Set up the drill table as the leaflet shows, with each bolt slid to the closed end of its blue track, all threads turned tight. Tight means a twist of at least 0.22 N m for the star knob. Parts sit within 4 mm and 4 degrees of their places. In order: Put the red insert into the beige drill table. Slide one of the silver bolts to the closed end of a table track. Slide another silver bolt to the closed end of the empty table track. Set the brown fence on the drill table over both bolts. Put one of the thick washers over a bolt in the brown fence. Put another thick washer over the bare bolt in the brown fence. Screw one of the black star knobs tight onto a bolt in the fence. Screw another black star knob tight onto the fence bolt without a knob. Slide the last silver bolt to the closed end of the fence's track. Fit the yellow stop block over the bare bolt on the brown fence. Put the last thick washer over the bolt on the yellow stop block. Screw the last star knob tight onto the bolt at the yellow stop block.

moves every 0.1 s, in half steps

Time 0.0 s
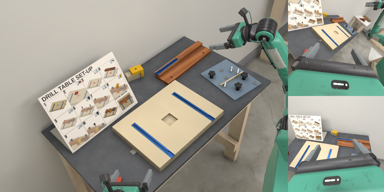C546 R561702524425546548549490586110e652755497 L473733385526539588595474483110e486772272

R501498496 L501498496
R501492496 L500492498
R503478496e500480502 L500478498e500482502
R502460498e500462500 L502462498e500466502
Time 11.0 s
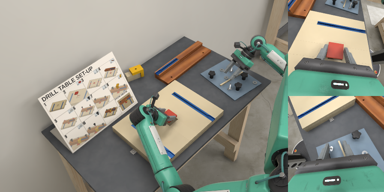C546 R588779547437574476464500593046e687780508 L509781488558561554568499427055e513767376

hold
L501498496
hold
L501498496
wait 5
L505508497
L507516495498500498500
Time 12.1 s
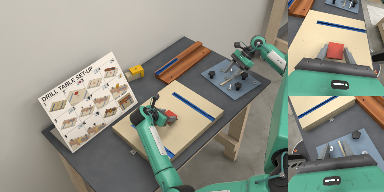C546 R588779547437574476464500593046e687780508 L509783488558561554568499427055e513767375

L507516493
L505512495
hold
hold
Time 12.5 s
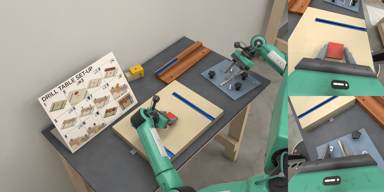C546 R588779547437574476464500593046e687780508 L510785488559561553568498427055e514769375

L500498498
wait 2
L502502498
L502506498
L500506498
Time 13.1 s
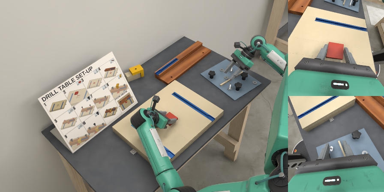C546 R588779547437574476464500593046e687780508 L510786488559561553568498427055e514769375

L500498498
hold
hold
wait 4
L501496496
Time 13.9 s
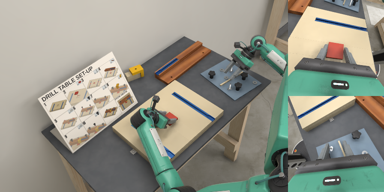C546 R588779547437574476464500593046e687780508 L510786488559561553568498427055e514769375

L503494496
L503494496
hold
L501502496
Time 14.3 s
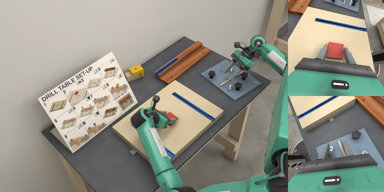C546 R588779547437574476464500593046e687780508 L510785488559561553568498427055e514769375

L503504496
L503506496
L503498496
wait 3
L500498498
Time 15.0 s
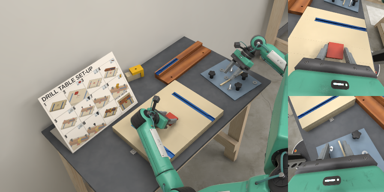C546 R588779547437574476464500593046e687780508 L510786487559561553568498427055e514769374

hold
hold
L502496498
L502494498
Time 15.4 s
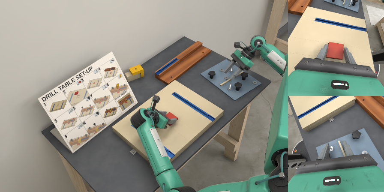C546 R588779547437574476464500593046e687780508 L510785488559561553568498427055e514769375

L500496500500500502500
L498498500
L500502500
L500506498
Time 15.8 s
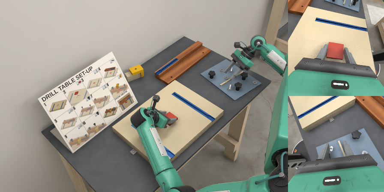C546 R588779547437574476464500593046e687780508 L510786488559561553568498427055e514768375

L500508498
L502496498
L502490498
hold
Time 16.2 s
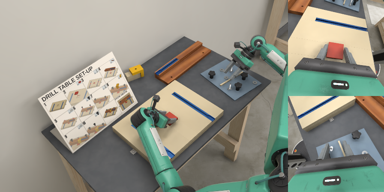C546 R588779547437574476464500593046e687780508 L510786488558561553568498427055e514768375

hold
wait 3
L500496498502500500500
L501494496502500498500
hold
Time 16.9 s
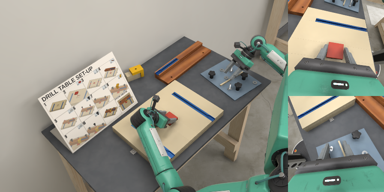C546 R588779547437574476464500593046e687780508 L509785488559560554568498427055e514768375

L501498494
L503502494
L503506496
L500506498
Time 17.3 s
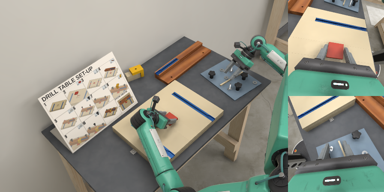C546 R588779547437574476464500593046e687780508 L509786488559560554568498427055e514769374

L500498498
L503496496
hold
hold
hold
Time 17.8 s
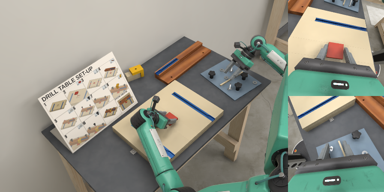C546 R588779547437574476464500593046e687780508 L510786487559560554568498427055e514769374

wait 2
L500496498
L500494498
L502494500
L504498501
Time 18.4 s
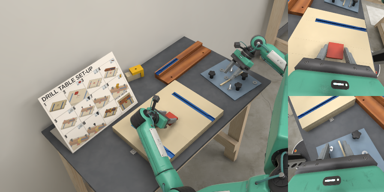C546 R588779547437574476464500593046e687780508 L510785488559560554568498427055e514768375

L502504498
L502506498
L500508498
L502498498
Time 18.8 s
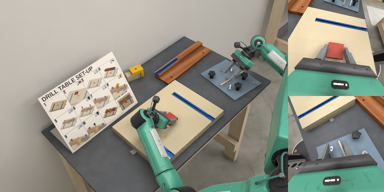C546 R588779547437574476464500593046e687780508 L510786488559560554568498427055e514769375

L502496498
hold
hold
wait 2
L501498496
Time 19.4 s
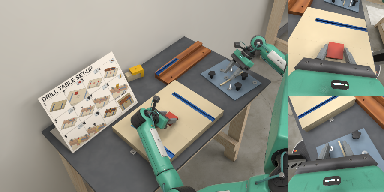C546 R588779547437574476464500593046e687780508 L510786488559560554568498427055e514769375

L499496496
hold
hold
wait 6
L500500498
